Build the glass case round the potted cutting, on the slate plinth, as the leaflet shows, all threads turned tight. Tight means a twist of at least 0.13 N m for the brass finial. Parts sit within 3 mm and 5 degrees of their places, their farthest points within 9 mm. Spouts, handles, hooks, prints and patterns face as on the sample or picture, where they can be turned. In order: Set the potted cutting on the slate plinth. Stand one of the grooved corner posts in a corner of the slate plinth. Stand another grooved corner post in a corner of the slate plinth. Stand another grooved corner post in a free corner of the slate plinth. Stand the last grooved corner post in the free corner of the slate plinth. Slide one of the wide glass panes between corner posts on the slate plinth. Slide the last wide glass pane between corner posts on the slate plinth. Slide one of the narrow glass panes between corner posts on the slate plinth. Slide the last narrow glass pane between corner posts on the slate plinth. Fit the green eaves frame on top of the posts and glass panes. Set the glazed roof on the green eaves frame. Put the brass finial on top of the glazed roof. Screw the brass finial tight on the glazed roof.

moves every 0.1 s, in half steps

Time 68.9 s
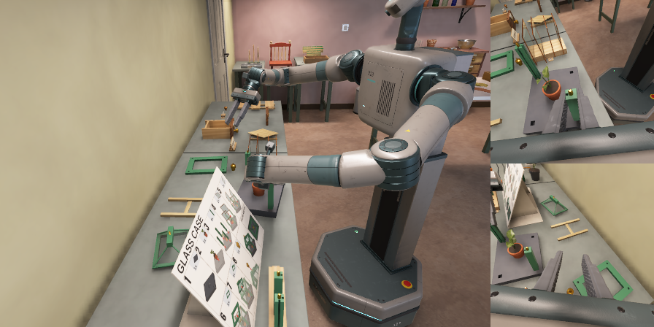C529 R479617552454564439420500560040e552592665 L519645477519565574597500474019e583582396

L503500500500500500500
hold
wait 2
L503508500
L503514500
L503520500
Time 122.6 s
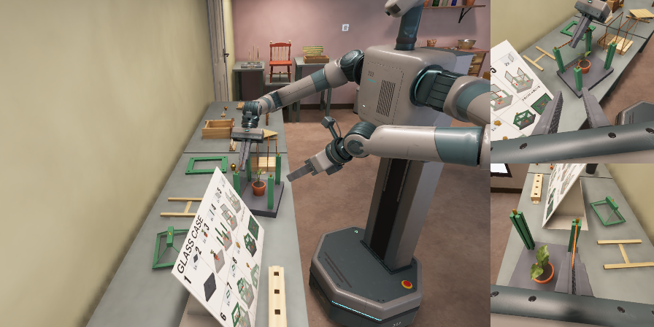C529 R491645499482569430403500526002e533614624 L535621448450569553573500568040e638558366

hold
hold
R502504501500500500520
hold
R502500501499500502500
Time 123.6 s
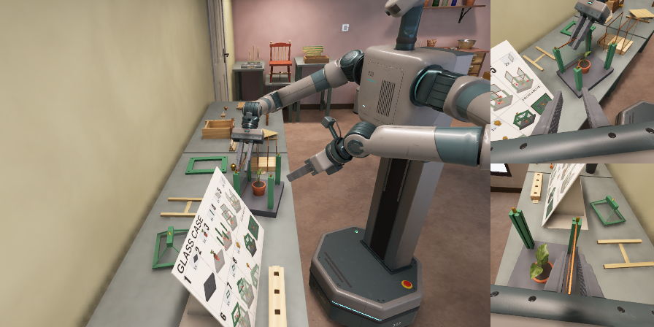C529 R491645499481569430403500526022e533615624 L535621448450569553573500568040e638558366

R502456501
R502422501
R503400507e473448500
R506388526500496500500
R515392552500492500500
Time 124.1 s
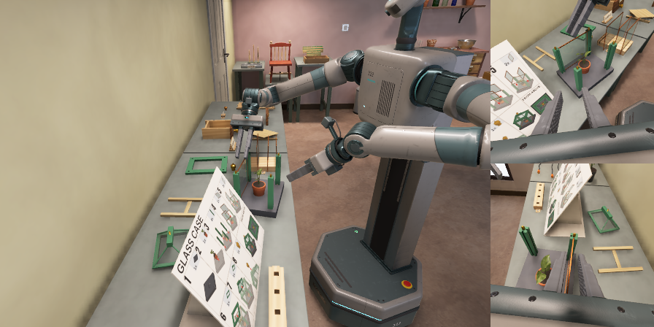C529 R491629500481569430403500525022e529607625 L534621448450569553573500568040e638558366

R522414587500486500500
R531438612500484500506
R535464630501482498500
R539484638501484498500
R542502638501484498500
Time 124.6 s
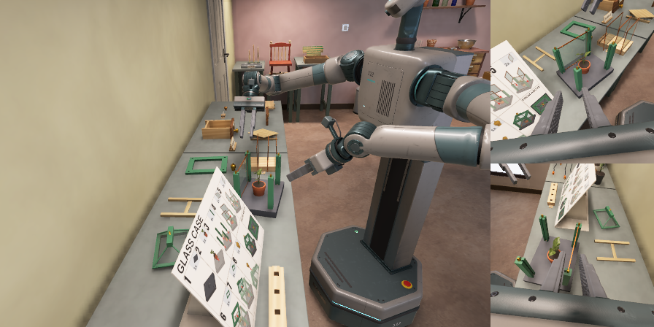C529 R497619524489569428401500515028e536598644 L535621448450569553573500568040e638558366

R542516638501488498500
R543532636501488498500
R541542632
R539552625500492500500
R537558614500494500500
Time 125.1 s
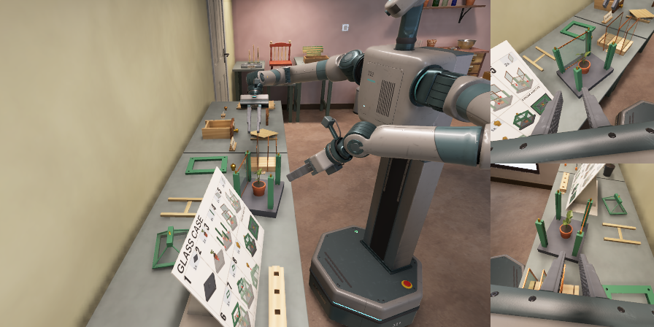C529 R504625548494569428400500509028e555591667 L535621448450569553573500568040e638558366

R529558591
R521550564
R512532535
R506516516
hold
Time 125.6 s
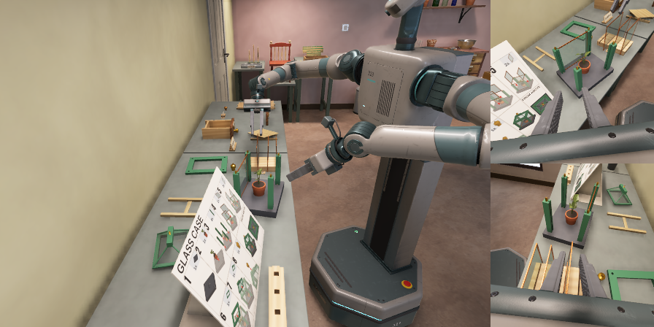C529 R508634561495569428400500507028e565586676 L534621448450569553573500568040e638558366

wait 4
R503498500
R504498498
hold
hold
hold
R503512500501498498500
R503528500500498497500
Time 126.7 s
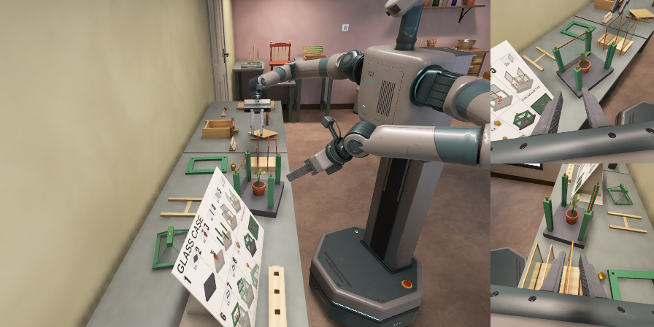C529 R508635561495569428400500507028e565586676 L534621448450569553573500568040e638558366

R504548501501498496500
R504560501
R503560502500500497500
R504550501
R504540501
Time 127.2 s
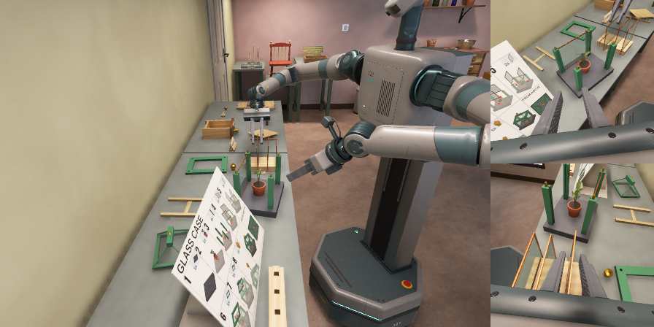C529 R509647561498569428400503506028e565591675 L534621448450569553573500568040e638558366

R503530500
R503520500
hold
hold
R502498501502500501472
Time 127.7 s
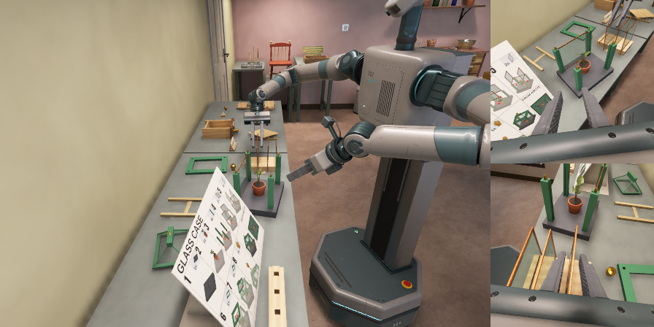C529 R509650561498569428400503506028e565592674 L534621448450569553573500568040e638558366

hold
hold
hold
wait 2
R502478501500500500500
R503458500
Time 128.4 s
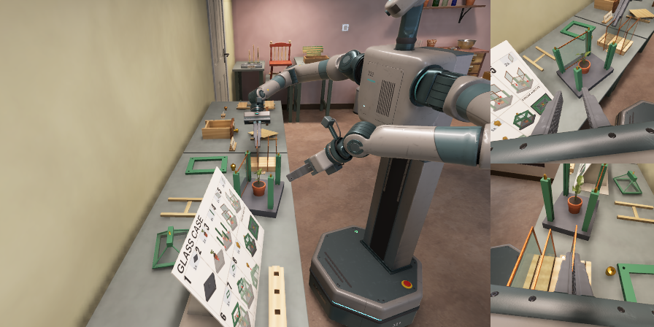C529 R509650561498570428400503506002e565592674 L534621448450569553573500568040e638558366

R501428496
R504406488e489470502
R504386471499502502500
R507376451
R510376431
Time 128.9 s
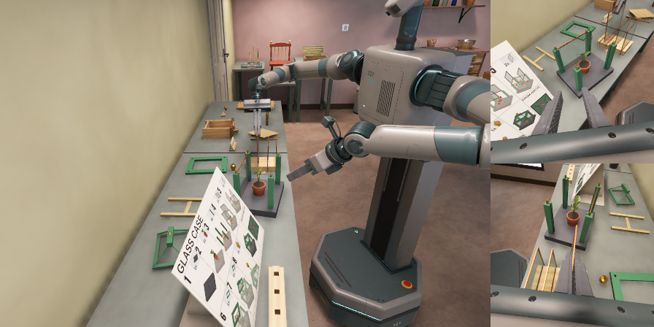C529 R509632558497570428400502507002e563587674 L534621448450569553573500568040e638558366

R514382414
R517392399
R519402391499500502500
R522412383
R525422375499502502500
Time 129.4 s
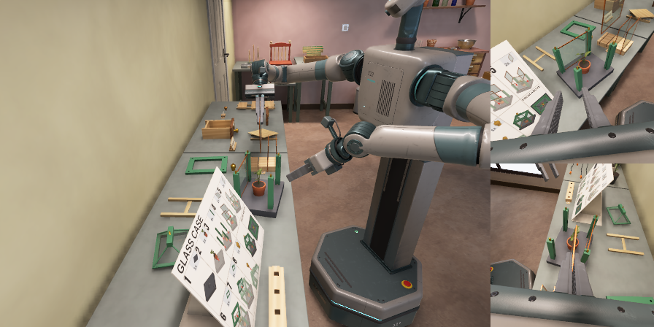C529 R511612540496570429400502507002e547589660 L534621448450569553573500568040e638558366

R528434370499504502500e401502384
R531446365499508502500e405498374
R533462364500510503500e412496369
R534476362499514502500
R534496365499518502500
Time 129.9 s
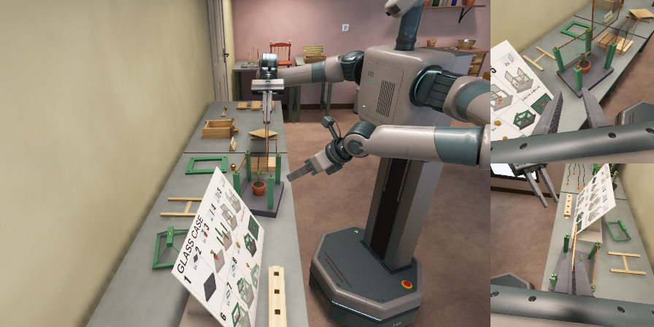C529 R517600511492570429401501512002e528589635 L534621448450569553573500568040e638558366

R534512372499520502500
R528526398499518502500
R521530429499514502500
R514522463499510502500
R508512486
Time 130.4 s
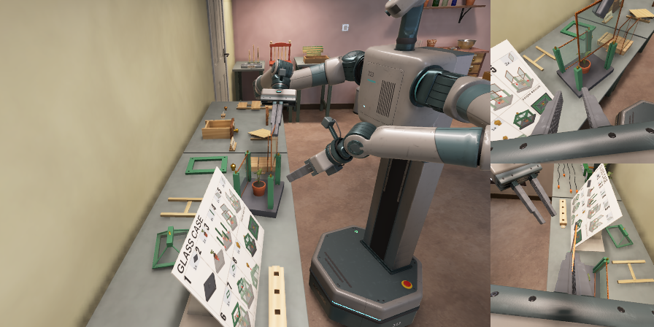C529 R522605490483570431403500524002e520594613 L534621448450569553573500568040e638558366

hold
hold
hold
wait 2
R501498506
hold
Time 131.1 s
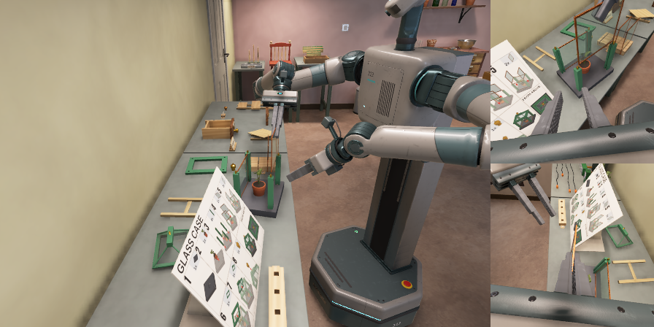C529 R523606490482570431403500525002e520594612 L535621448450569553573500568040e638558366

R501498506
hold
hold
R502508504
R500518503
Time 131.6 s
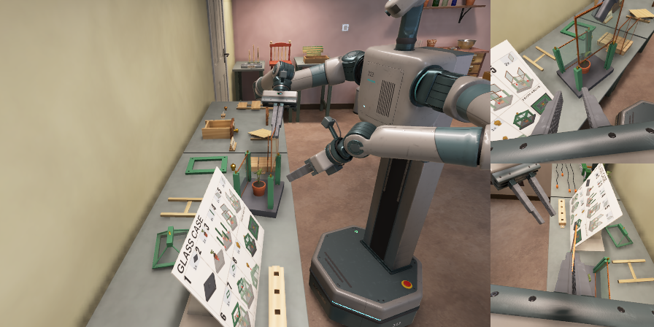C529 R522606490482570431403500525002e520595612 L535621448450569553573500568040e638558366

R500526503
R500524503
R500520503498502499500
R503518502
R503516502498500499500
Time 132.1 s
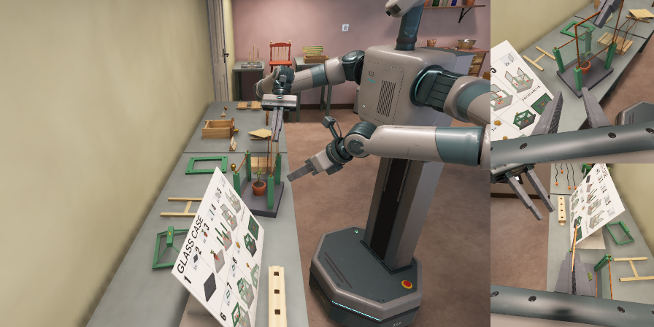C529 R522610490482570431403500525002e521597613 L535621448450569553573500568040e638558366

R502516501
hold
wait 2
R502504501
R502496501
R502488501
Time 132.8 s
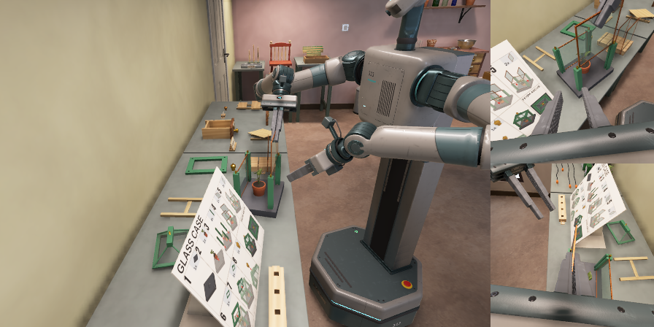C529 R522610490482571432403500525002e521597612 L535621448450569553573500568040e638558366

R503482502
R503480502
hold
hold
hold
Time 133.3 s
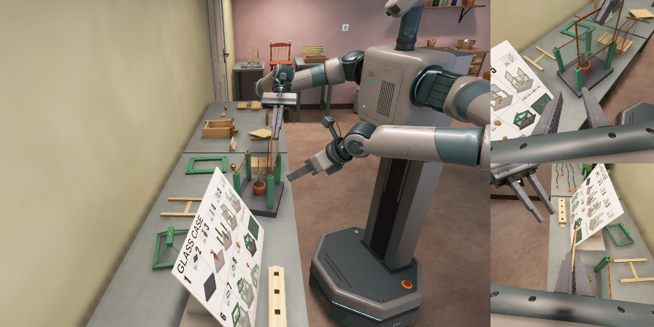C529 R522608490482570431403500525002e521596613 L535621448450569553573500568040e638558366

hold
R502504501
R502510501
R502514501
R502514501499502502500
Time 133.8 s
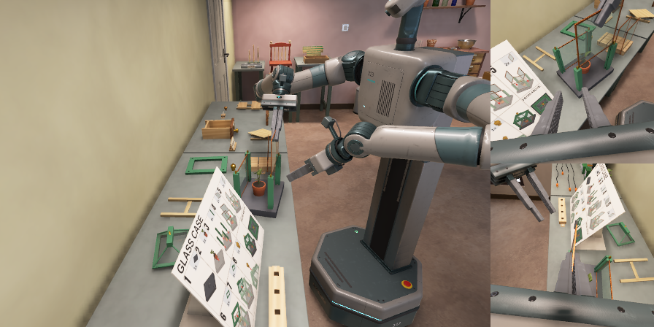C529 R522609490482570431403500525002e521597613 L535621448450569553573500568040e638558366

R500514503
R503514502
R500510503500500500500
hold
hold
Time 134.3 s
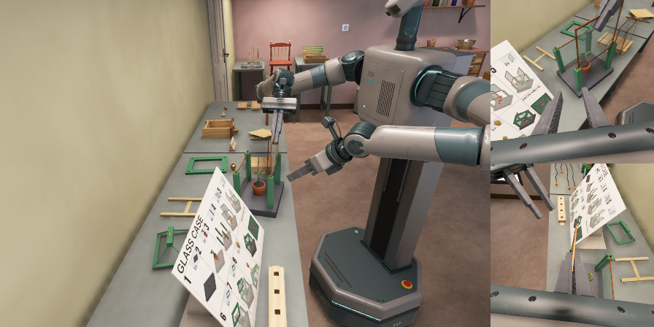C529 R522612490482570431403500526002e522599613 L535621448450569553573500568040e638558366

hold
hold
R503516502
R503536502
R503562502e518536513
R500578503
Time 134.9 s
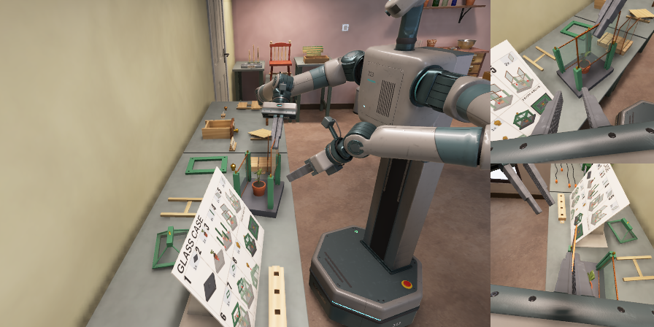C529 R522618490482570431403500526002e523603614 L535621448450569553573500568040e638558366

R502590504
R502592504
R503592502
R500586503
R500572503
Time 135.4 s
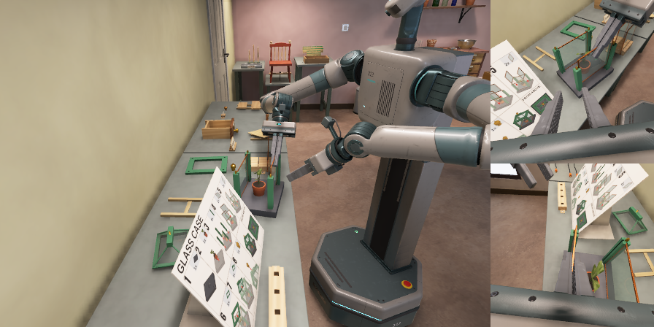C529 R522636490482570430403500525002e530614618 L535621448450569553573500568040e638558366

R502554504
R503538502
R502528501e508510503
R502518501
hold
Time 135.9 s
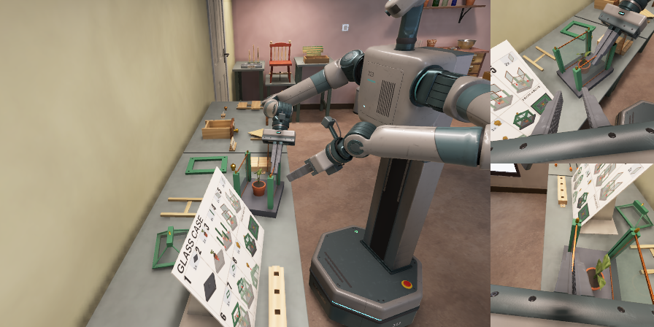C529 R522645490482570431403500525002e533618619 L535621448450569553573500568040e638558366

hold
hold
R502504501500500500520
hold
R502500501
hold
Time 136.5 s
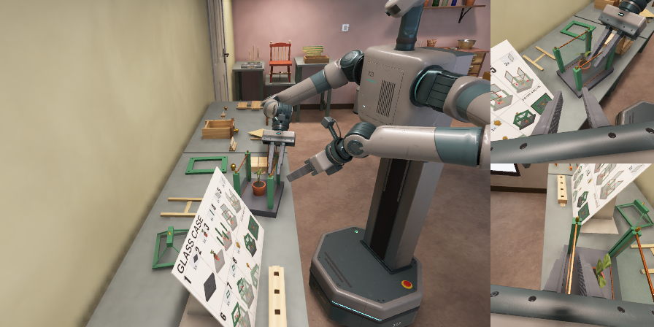C529 R522645490482570431403500526022e533618619 L534621448450569553573500568040e638558366

hold
hold
hold
R500478503 L500500524500504500500
R500454503 L500500549500508500500
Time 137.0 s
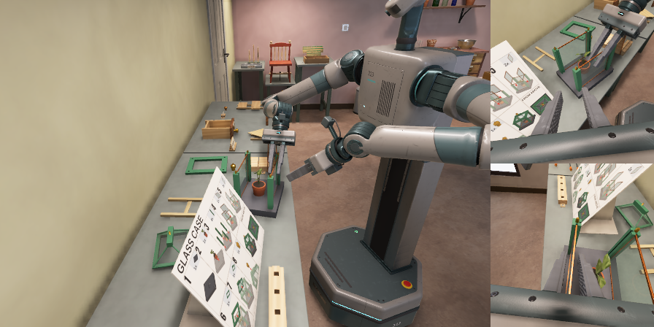C529 R522644490482570431403500526022e533618619 L534621449450569553573500568040e638558367

R500420503 L499502588500516500500
R499400509500502500500 L498504616502522501488e409490524
R486388530500508500500 L498506641502526501500
R474390555500514500500e477428533 L499506651502528501500
R455408588499522502500 L498506655502530501500
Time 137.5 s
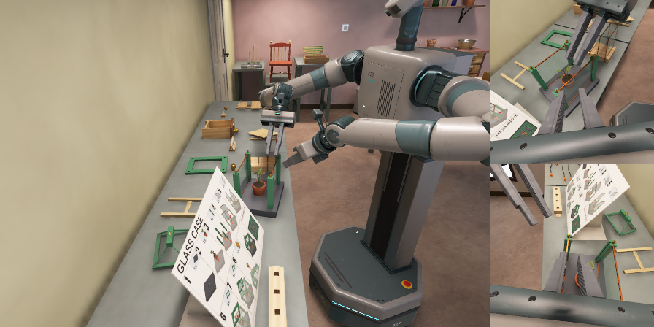C529 R519624495478570432405500530022e527608619 L533622474459568561583500555028e620556371

R443430609497528500500 L500504656502530501500
R434454625497534500500 L500506656503530502500e371502568
R428468630497536500500 L500508656503530502500
R425478633499538502500 L499508654503530502500
R425486633499538502500 L500510652502530501500e379514595
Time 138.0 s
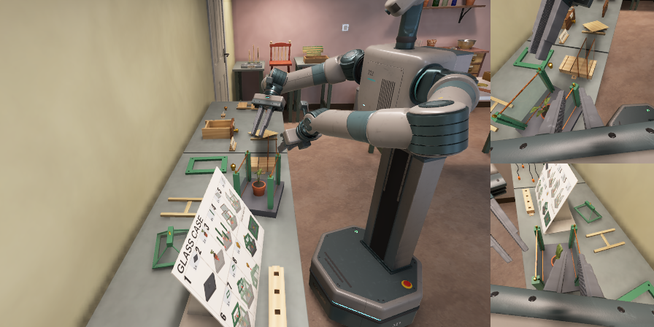C529 R505616520462568438415500552022e534598640 L533624505473567569593500536028e594556385

R422490634498540503500e557470599 L500510652502530501500e384516599
R424494632498540503500 L500510652502530501500e389520608
R422496634498540503500 L499510651503530502500e398532609
R425498633499540502500 L501514650503530502500e406536612
R424500632499540502500 L501518648503530502500
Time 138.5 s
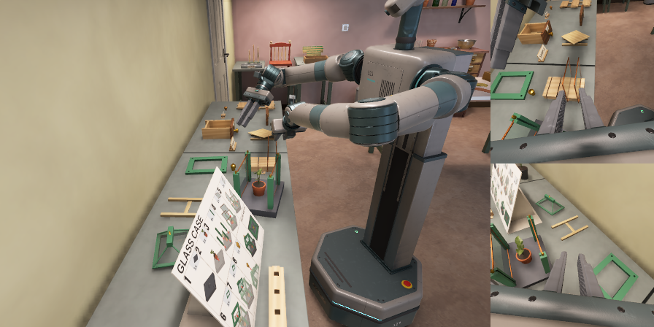C529 R489615547445567450432500574022e546591659 L532627536488566574599500515028e572560407

R425502633498540503500 L502520646503530502500
R425504633498540503500 L500524642503528500500
R427506634499542504500 L501528633503526500500
R428504633499540504500 L501528609503522500500
R435506626500540503500 L502526580502516501500
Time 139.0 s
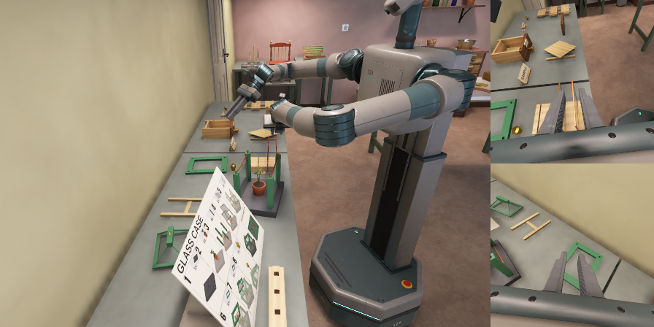C529 R473616575432565466456500590022e558585671 L531633563503565576600500496028e558572431

R447504607500534503500 L502518546
R462502581500526503500 L502508521502504501500
R478500548
L503498500
hold
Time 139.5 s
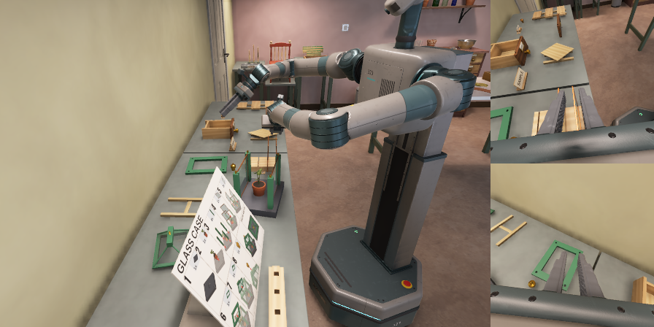C529 R466617588427564476468500595022e563582675 L531634568505564576600500493028e556576437

R503498500500502500500
hold
hold
hold
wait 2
R503496495 L502498497
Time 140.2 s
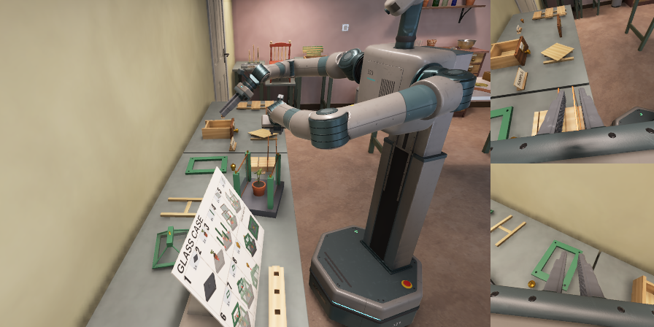C529 R466617588427564476469500595022e562583675 L531634568505564576600500493028e556576437

R505496493
hold
hold
hold
L504512501
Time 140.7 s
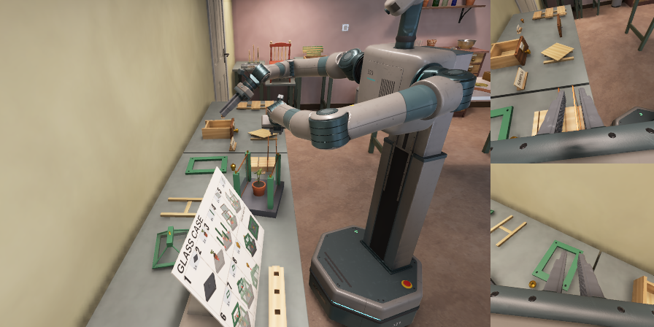C529 R466617588427564476469500595022e562583674 L531634567505564576600500493028e556576437

L504528501500500497500
L507548500
L506560499499500494500
L506558499
L504550501
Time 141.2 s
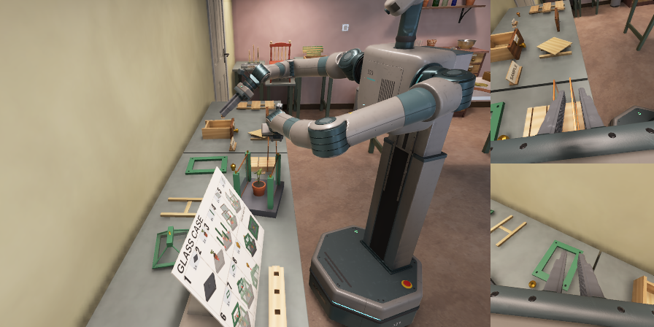C529 R466617588427564476469500595022e562583674 L532645568507564576600497493028e557583438

L503538500
L504530498
L504520498
hold
hold
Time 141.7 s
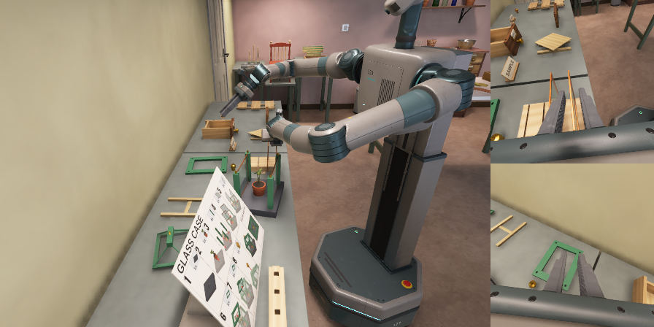C529 R466617588427564476469500595022e562583674 L532650568507564576600497493028e558588439

L503498500500498500472
hold
hold
hold
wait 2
L501480498
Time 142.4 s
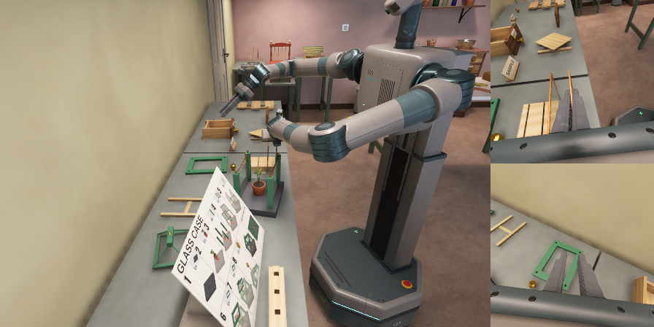C529 R466617588427564476469500595022e562583674 L532650568506564576600497494002e557588439

L502458497
L503430495500498500500
L504410491502494501500
L504390481502486501500e496402470
L501376467502478501500e502376462
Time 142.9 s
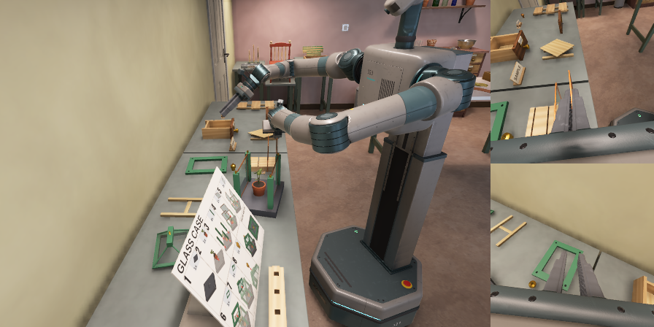C529 R466617588427564476469500595022e562583674 L532639567505564576600497496002e557577436

L496368453499470502500e512352452
L493368444500462500500e524344449
L488374438500458500500e533350453
L485382435500454500500e541370448
L480394432500452500500
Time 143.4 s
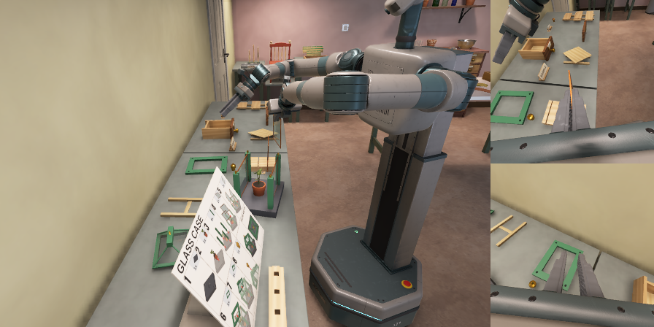C529 R466617588427564476469500595022e562583674 L529612556484565575597498523002e561546426

L475406431500450500500
L472420432502450501500
L470430432502450501500
L467442432502450501500
L466452434500450500500e518480481
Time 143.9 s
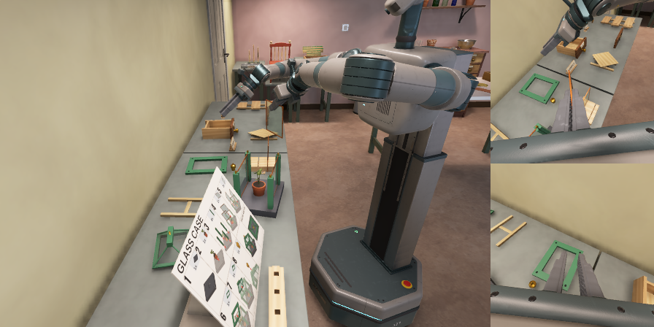C529 R466617588427564476469500595022e562583674 L523595542459564564584499555002e569538416

L466466437499450502500
L466476437499452502500
L467486440499450502500
L467498440500450500500e494502508
L468512445500450500500e486506520
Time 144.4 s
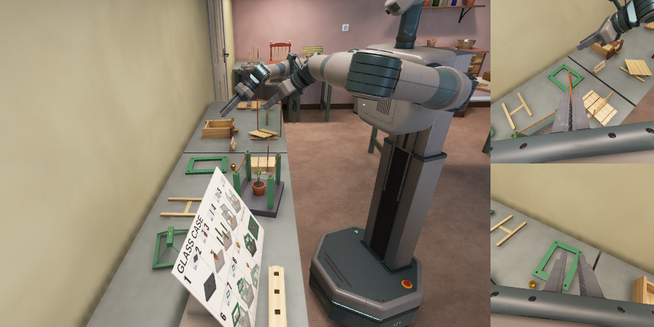C529 R466617588427564476469500595022e562583674 L516591529439565546560499580002e570536415

L470526449499452502500e480514525
L472544456499452502500e470528535
L478558462499454502500e466538542
L485564472500464500500
L493560483500474500500
